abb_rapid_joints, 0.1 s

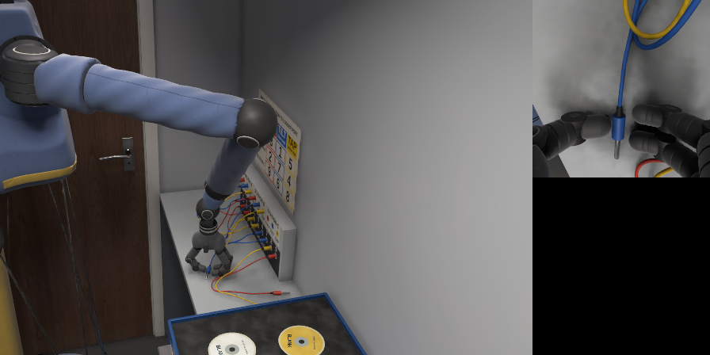R joints 86 40 -141 113 -36 -23 -172, 546 -265 2, 5 5 -100, 82 -58 1, 19, tips 0 -22 158, 15 20 160, -15 19 159. Torso joints 945. Base. Camera -64 -1661 1144, 45 77 -45, 88 -48 6
MoveAbsJ [86.4,40.0,-140.8,113.2,-35.6,-22.7,-171.7], vmax, fine, tool0;
g_MoveTo 19.4;
Set_thumb [0.0,-22.0,158.1];
Set_index [15.2,20.3,160.1];
Set_middle [-15.2,19.4,158.8];
Set_torso [945.0];
Set_base [0.0,0.0,0.0];

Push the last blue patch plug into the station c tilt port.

MoveAbsJ [86.2,40.1,-140.9,113.0,-35.4,-22.6,-171.9], vmax, fine, tool0;
g_MoveTo 11.8;
Set_thumb [0.0,-18.1,158.1];
Set_index [15.2,15.3,160.1];
Set_middle [-15.2,15.5,159.9];
